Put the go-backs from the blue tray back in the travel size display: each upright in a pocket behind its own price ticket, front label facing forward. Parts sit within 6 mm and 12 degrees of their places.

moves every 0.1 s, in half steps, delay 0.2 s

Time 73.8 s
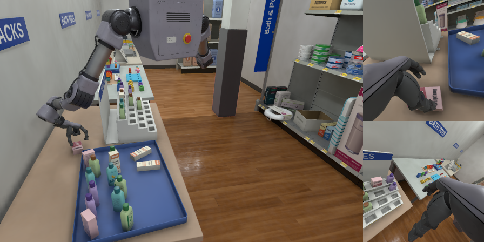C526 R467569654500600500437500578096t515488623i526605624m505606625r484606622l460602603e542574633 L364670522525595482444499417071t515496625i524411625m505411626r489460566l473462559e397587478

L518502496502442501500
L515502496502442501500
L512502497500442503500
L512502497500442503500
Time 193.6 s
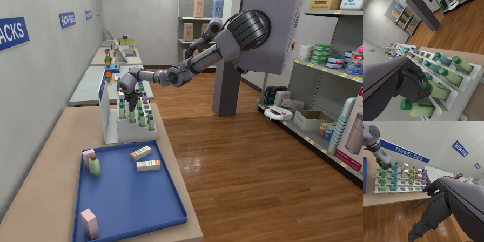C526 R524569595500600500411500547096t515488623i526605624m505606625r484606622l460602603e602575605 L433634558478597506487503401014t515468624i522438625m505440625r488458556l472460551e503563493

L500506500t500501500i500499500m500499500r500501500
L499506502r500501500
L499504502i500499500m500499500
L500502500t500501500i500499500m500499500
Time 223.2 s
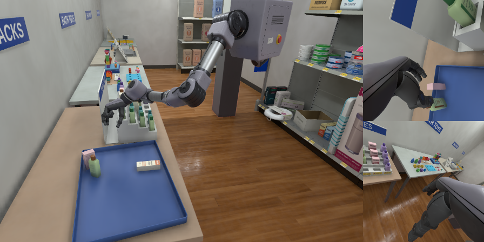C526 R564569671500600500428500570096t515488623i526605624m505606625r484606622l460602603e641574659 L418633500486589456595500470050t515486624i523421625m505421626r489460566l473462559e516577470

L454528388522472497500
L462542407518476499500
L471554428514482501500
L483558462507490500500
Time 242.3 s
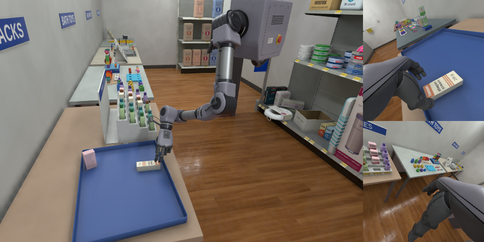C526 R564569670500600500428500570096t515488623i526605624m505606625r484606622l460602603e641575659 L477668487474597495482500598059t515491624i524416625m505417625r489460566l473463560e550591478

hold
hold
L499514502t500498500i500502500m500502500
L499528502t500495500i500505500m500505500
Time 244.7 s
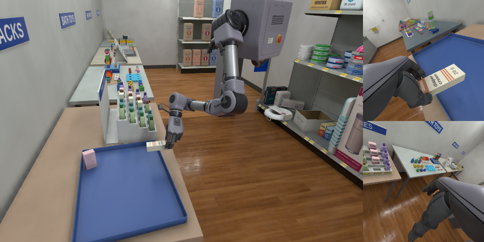C526 R564569671500600500428500570096t515488623i526605624m505606625r484606622l460602603e641575659 L491648490474597495480500598036t515480624i523429625m505429625r489460559l473463554e561585469

L500500500r500499499l500499498
hold
B500500499
Lr500499499l500499499 B501502491
B503505476
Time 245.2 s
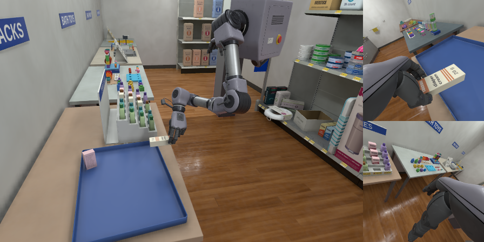C526 R564569671500600500428500570096t515488623i526605624m505606625r484606622l460602603e641575659 L494644490475597495480500598036t515480624i523429625m505429625r488458556l473461552e563584468

B506509460
B508512447
B509513437
B509513434
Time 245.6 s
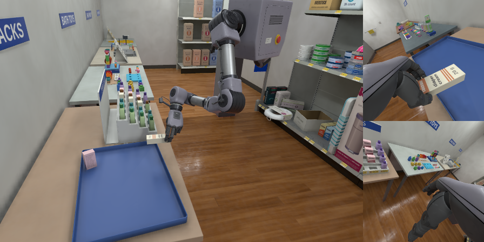C526 R569569672500600500433500574096t515488623i526605624m505606625r484606622l460602603e646575655 L488644497474597496487500599036t515480624i523429625m505429625r488457556l472461551e555584470

B510514433
B509513439
B507511448
B505508459
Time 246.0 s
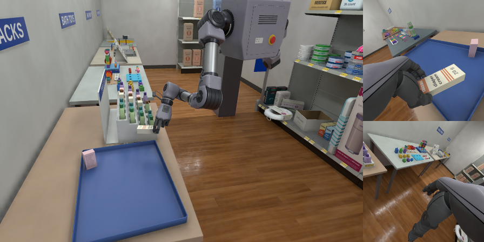C526 R587569674500600500449500586096t515488623i526605624m505606625r484606622l460602603e659574642 L472644519474597501507500600036t515480624i523429625m505429625r488457556l472461551e532584479

L500500500 B504505476
B502502492
hold
hold
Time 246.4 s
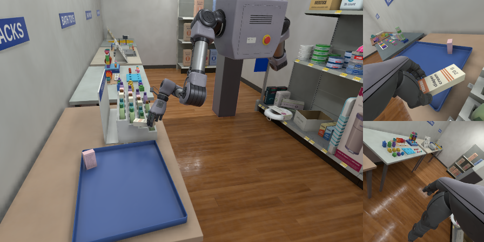C526 R598569674500600500461500592096t515488623i526605624m505606625r484606622l460602603e665574633 L464644535475597505519500598036t515480624i523429625m505429625r488457556l472461551e519584488

hold
hold
L500492500497510500500
L498482499495522504500
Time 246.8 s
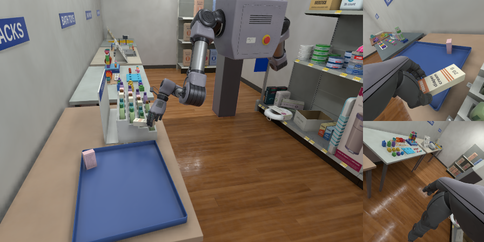C526 R598569674500600500460500592096t515488623i526605624m505606625r484606622l460602603e665575633 L464644534475597505519500598036t515480624i523429625m505429625r488457556l472461551e519584487

L498474499491532506500
L500468500486538505500
L500462503482542507500
L499456502478546509500
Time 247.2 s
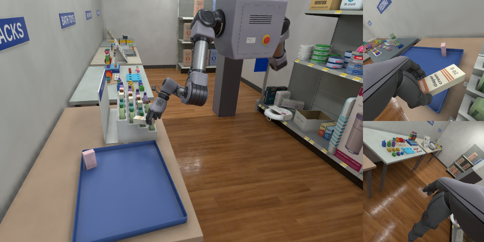C526 R598569674500600500460500592096t515488623i526605624m505606625r484606622l460602603e665575633 L464640534473596505534505594036t515480624i523429625m505429625r488457556l472461551e522583485

L502454504476546509500
L502454507473546510500
L504458515470544510500
L502460521466542512500
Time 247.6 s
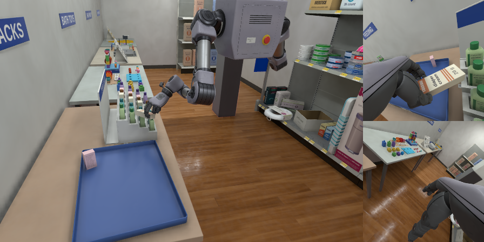C526 R598569674500600500460500592096t515488623i526605624m505606625r484606622l460602603e665575633 L464629535468595498565524572036t515480624i523429625m505429625r488457556l472461551e532580481

L503468532466538512500
L502476544464536511500
L503486562463536510500
L501496578461536509500
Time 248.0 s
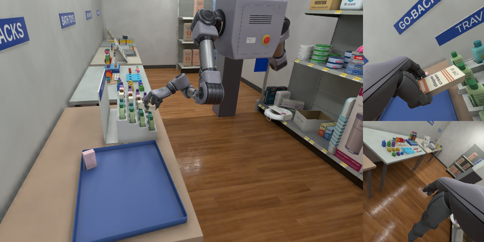C526 R598569674500600500460500592096t515488623i526605624m505606625r484606622l460602603e665575633 L464622539459590487579542544036t515480624i523429625m505429625r488457556l472461551e539581483

L501508593461536506500
L498514603462538504500
L495514606462538504500
L495514601462536501500
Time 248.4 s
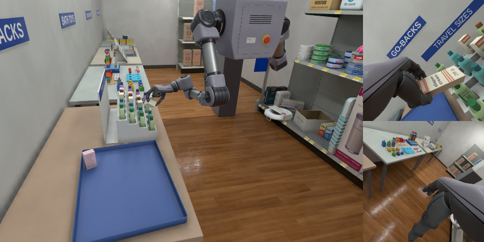C526 R598569674500600500460500592096t515488623i526605624m505606625r484606622l460602603e665575633 L464620555448581473583555507036t515481624i523429625m505429625r488457556l472461551e547589497

L491516596462536501500
L490516587460538503500
L487516575460538503500
L485516566460536503500
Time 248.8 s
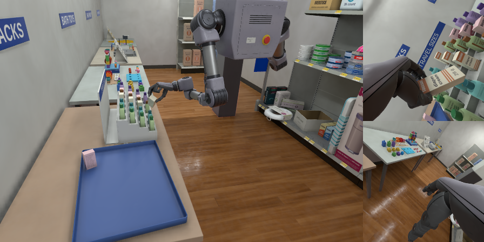C526 R598569674500600500460500592096t515488623i526605624m505606625r484606622l460602603e665575633 L463623577438570465578553467036t515481624i523429625m505429625r488457556l472461551e548595513

L483514560461534506500
L483514557460534507500
L483516550461534509500
L481518546460532510500
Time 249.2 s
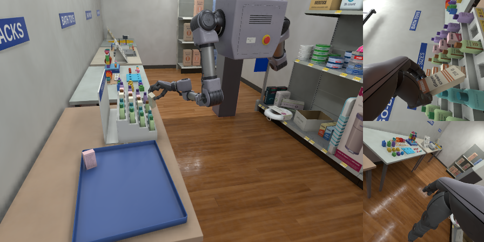C526 R598569674500600500460500592096t515488623i526605624m505606625r484606622l460602603e665575633 L459625592426556464563539433036t515481624i523429625m505429625r488457556l472461551e544598520

L481522543459532512500
L480528540460532513500
L482544534464528511500
L487556528473522510500
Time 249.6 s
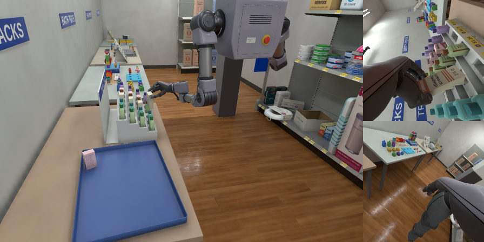C526 R598569674500600500460500592096t515488623i526605624m505606625r484606622l460602603e665575633 L454629605412536470538515409036t515480624i523429625m505429625r488457556l472461551e535600524

L492558517484514505500
L496552505
L498532499
hold
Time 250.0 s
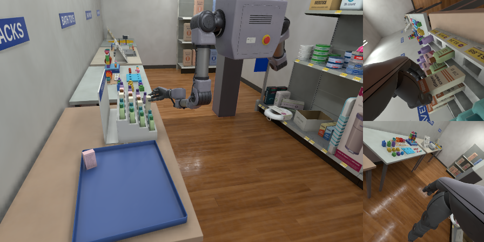C526 R598569674500600500460500592096t515488623i526605624m505606625r484606622l460602603e665575633 L452639610406525476525500403036t515480624i523429625m505429625r488457556l472461551e531600527

hold
hold
L501500498499504492500
L502498497501506486500t500489499m500506498l500499500
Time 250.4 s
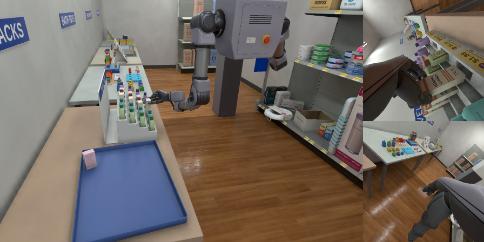C526 R598569674500600500460500592096t515488623i526605624m505606625r484606622l460602603e665575633 L451643610406526477524500403036t515480624i523429625m505429625r488457556l472461551e529600528

L502500497501504488500
L501508498
L500516500
L500522500
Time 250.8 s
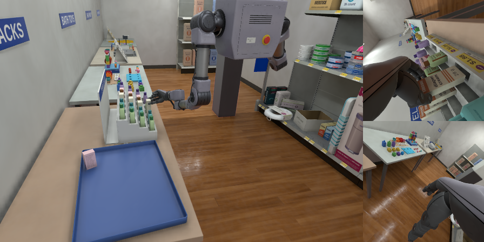C526 R598569674500600500460500592096t515488623i526605624m505606625r484606622l460602603e665575633 L452643609408533480521499402036t514481625i523429625m505429625r488457556l472460551e530600525

L500530500
L500536500
L499524502
hold
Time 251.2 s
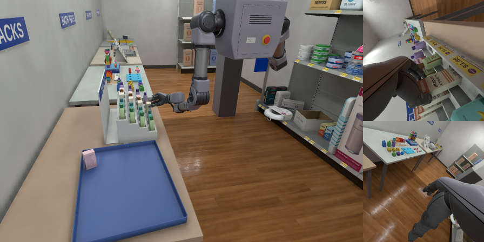C526 R598569674500600500460500592096t515488623i526605624m505606625r484606622l460602603e665575633 L452649609408533479521499402036t514481625i523429625m505429625r488457556l472460551e529600527

hold
hold
L501504498t500494499i500503499m500503499
L500506500t501500500i500501500m500501500
L500506500t500501500i500499500m500499500
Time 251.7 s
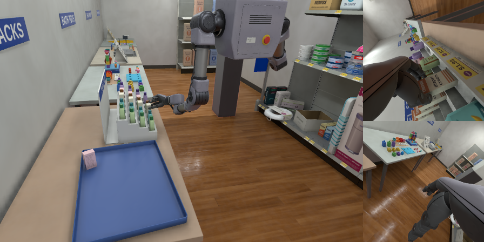C526 R598569674500600500460500592096t515488623i526605624m505606625r484606622l460602603e665575633 L452651610408533479521499402036t514481625i523429625m505429625r488457556l472460551e528600528

L500504500i500499500
Lt499500500i500499500m500499500
L502498501t500501500i500498500m500498500
L512490504t500505500i500495500m500495500
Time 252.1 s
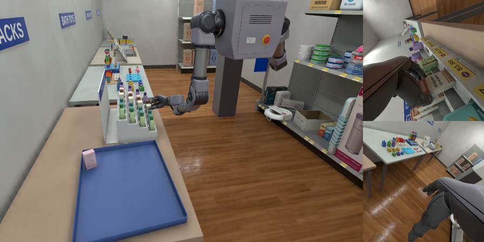C526 R598569674500600500460500592096t515488623i526605624m505606625r484606622l460602603e665575633 L452653609408533479521499402040t514483625i523428625m505428625r488457556l472460551e528600528

L526480505t500507500i501491500m500491500r500502505l500501504
L537464500502498501500t500509500i501489500m500489500r500503506
L542448491503492502500t501509500i501489500m500489500r500502508l500501504
L524442458504482501500t501507500i501492500m500491500l500501504
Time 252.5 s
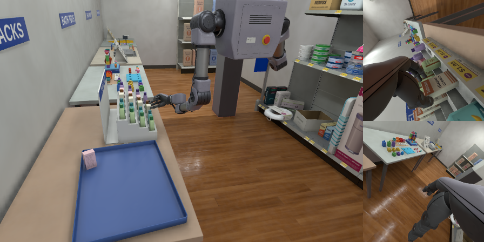C526 R598569674500600500460500592096t515488623i526605624m505606625r484606622l460602603e665575633 L456649610408533479521499402052t514488625i523421625m505421626r488459558l472460553e530600528

L502440424506472502500m500495500r500500504l500501504
L483450400509468504500l500501504
L475458394510466503500l500501502
L469462387510464503500
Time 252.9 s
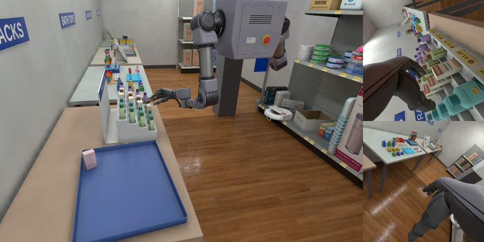C526 R598569674500600500460500592096t515488623i526605624m505606625r484606622l460602603e665575633 L459637598412533467536503407070t515496625i524411625m505411626r489460565l473462558e540599521

L471468388512464501500
L470470386513462500500t500499500
L467472383516460499500
L463476383521460498500
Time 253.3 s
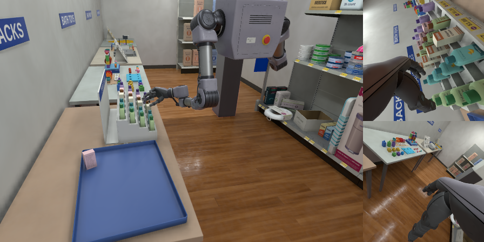C526 R598569674500600500460500592096t515488623i526605624m505606625r484606622l460602603e665574633 L453628569425538446562512422070t515496625i524411625m505411626r489460566l473462559e536594505

L459482385525458496500
L448494396529458494500
L434504408534458495500
L419512422535460496500
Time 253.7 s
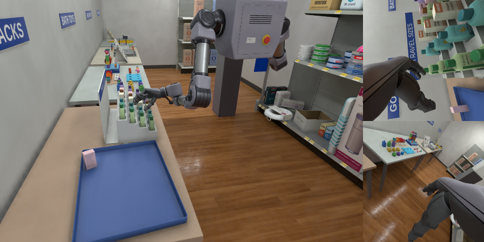C526 R598569674500600500460500592096t515488623i526605624m505606625r484606622l460602603e665574633 L446625547442550435580521444070t515496625i524411625m505411626r489460566l473462559e526589493

L407518428537460498500
L397520431534458498500
L391522429531456496500
L395522424526454495500
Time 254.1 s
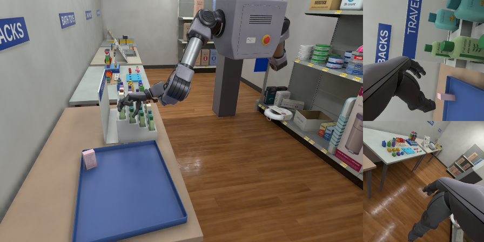C526 R598569674500600500460500592096t515488623i526605624m505606625r484606622l460602603e665574633 L426630528467571438594528482070t515496625i524411625m505411626r489460566l473462559e495572482

L405522414523454492500
L415524404520454487500
L426524395519454484500
L436520395522454484500
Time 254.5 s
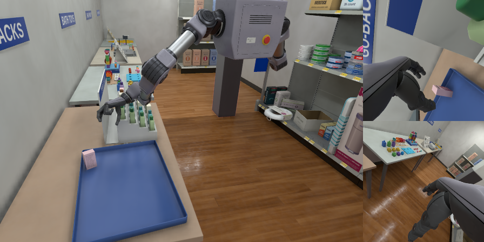C526 R598569674500600500460500592096t515488623i526605624m505606625r484606622l460602603e665575633 L409635512489582444596523514070t515496625i524411625m505411626r489460566l473462559e478559483

L441516401524454488500
L438516409528454496500
L440524423528460503500
L461546449519474504500
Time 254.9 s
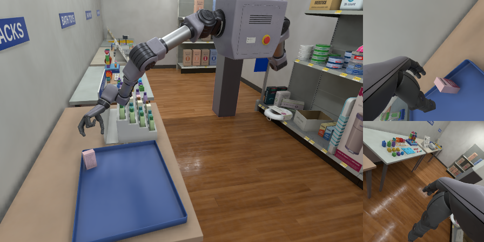C526 R598569674500600500460500592096t515488623i526605624m505606625r484606622l460602603e665574633 L396640491516590459587507549070t515496625i524411625m505411626r489460566l473462559e465546487

L488568479509488502500
L507572500503496500500
L513560510500500497500
L507532508
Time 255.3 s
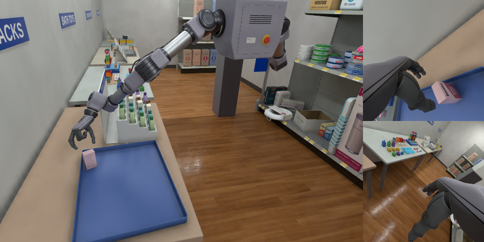C526 R598569674500600500460500592096t515488623i526605624m505606625r484606622l460602603e665575633 L390652482521594474577500564070t515496625i524411625m505411626r489460566l473462559e468560495

hold
hold
hold
hold
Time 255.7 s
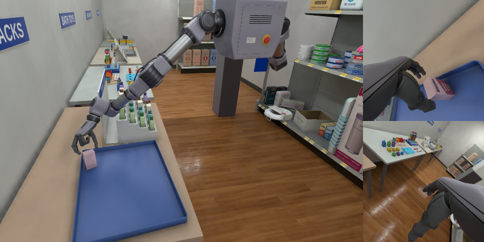C526 R598569674500600500460500592096t515488623i526605624m505606625r484606622l460602603e665575633 L392657483522594474577500564070t515496625i524411625m505411626r489460566l473462559e471569503

hold
hold
L501502498
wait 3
L499514502t500498500i500503500m500503500
L499526502500502500500t500497500i500505500m500505500
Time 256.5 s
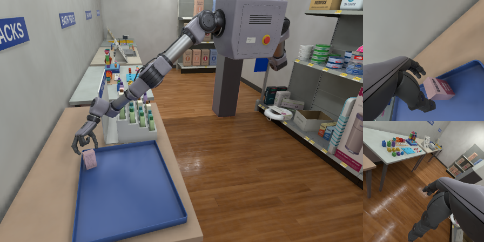C526 R598569674500600500460500592096t515488623i526605624m505606625r484606622l460602603e665575633 L392658483522594474577500564070t515496625i524411625m505411626r489460566l473462559e471569503

L499528504t500497500m500505500
L499522502t500497500i500505500m500505500
L499512502t500497500i500505500m500505500
Lt500497500i500505500m500505500
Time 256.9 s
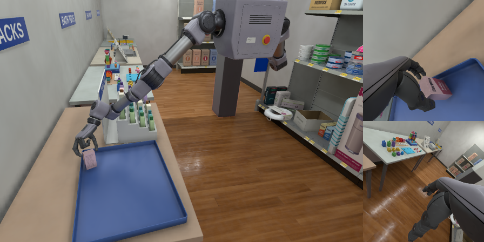C526 R598569674500600500460500592096t515488623i526605624m505606625r484606622l460602603e665575633 L392662483522594474578499563063t515493625i524415625m505415626r489460566l473462559e471573510

L500500497t500497500i500505500m500505500
Lt500496500i500505500m500506500
Li500505500m500506500
Lt500501500i500505500m500506500
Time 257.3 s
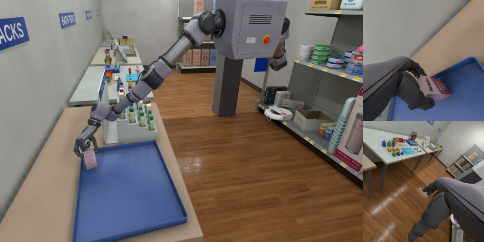C526 R598569674500600500460500592096t515488623i526605624m505606625r484606622l460602603e665575633 L392664483522594473578500563053t515490625i523422625m505422626r489460566l473462559e471574514

Lt500497499i500501499m500501499
Lt500491499i500502499m500502498r500500498l500500498
Lt501485499i500503500m500503499r500500497
L500498500t500487499i500504500m500505499l500500497
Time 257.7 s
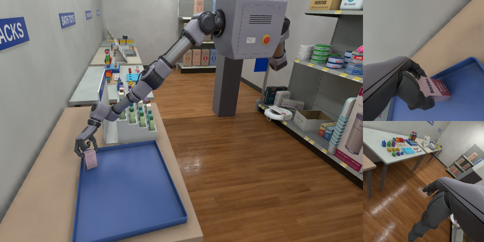C526 R598569674500600500460500592096t515488623i526605624m505606625r484606622l460602603e665575633 L392664484522594473578500563050t515490624i523425625m505425625r489460566l473462559e471574514

L500488500i499507499m500507499r500500497
L502478501m500508498r500500497l500500498
L511472508500502500500l500500498
L528472523502506501500t501488499r500500497l500500498
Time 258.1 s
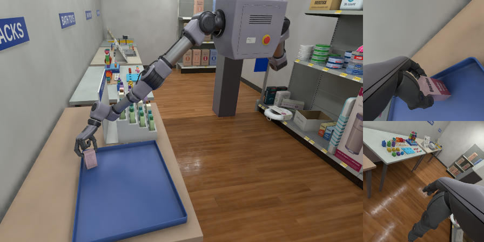C526 R598569674500600500460500592096t515488623i526605624m505606625r484606622l460602603e665575633 L392662484522594473578500563048t515487624i523424625m505424625r489460562l473462556e471572508

L552474541503510500500
L573476557504512495500r500499497l500499498
L587478567504512495500
L597476575504514495500
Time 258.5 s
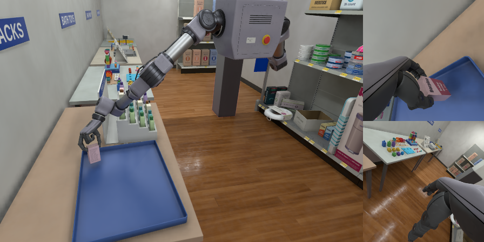C526 R598569674500600500460500592096t515488623i526605624m505606625r484606622l460602603e665575633 L400656490520594473581500558048t515488624i523425625m505425625r489460559l473462554e473560489

L598474576505516494500r500499499l500499498
L597474577505516494500
L597474577504516495500
L599474579504516495500r500499499l500499499
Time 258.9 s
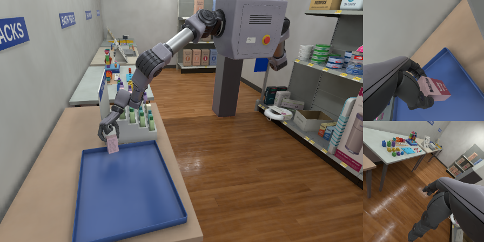C526 R598569674500600500460500592096t515488623i526605624m505606625r484606622l460602603e665575633 L421651506519594473587496549048t515488624i523425625m505425625r488458557l473461552e472548482

L599474579504516495500
L595474576504514495500
L596474579504516495500
L593472582504518495500
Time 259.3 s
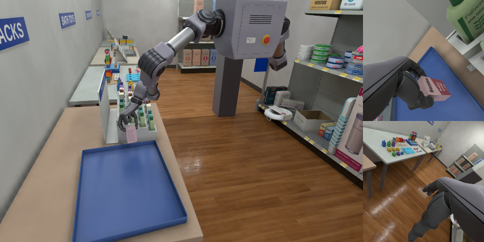C526 R598569674500600500460500592096t515488623i526605624m505606625r484606622l460602603e665575633 L440645521518594472592494539048t515488624i523425625m505425625r488457556l472460550e477552479

L592472584503520492500
L588470586503522492500
L585466591503526492500
L575464593503528492500
